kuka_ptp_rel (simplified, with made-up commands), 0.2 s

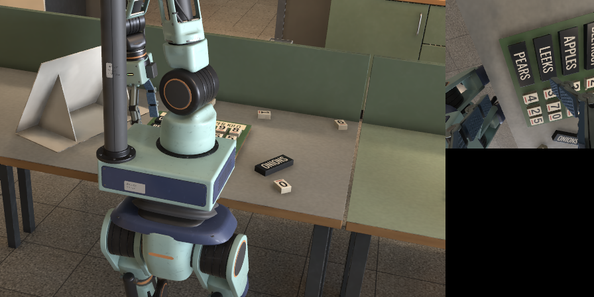R joints -77 9 -29 139 -5 40 142, 227 182 141, 1 -17 -99, 100 1 1, 109. Torso joints 384. Base. Camera -1236 -390 850, 87 21 -45, 26 -96 6

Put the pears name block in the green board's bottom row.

PTP_REL {A1 -1.31, A2 -7.49, A3 0.25, A4 -0.52, A5 -3.85, A6 7.54, A7 3.83}
GRIP(138.0)
